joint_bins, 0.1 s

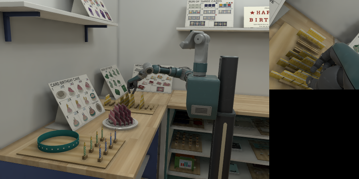R joints 97 81 -87 114 68 -67 43, 529 -341 125, 7 0 -100, 99 -11 7, 2, tips 15 36 124, 16 61 125, 7 43 74, -10 40 66, -21 39 59. Torso joints 533. Base. Camera 84 1333 504, 24 -95 -20, -97 -25 2

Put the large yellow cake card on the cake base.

127 129 128 128 127 129 128 0 128 129 128 128 127 128 128 128 128 128 128 128 128 128 128 128 128 128 128
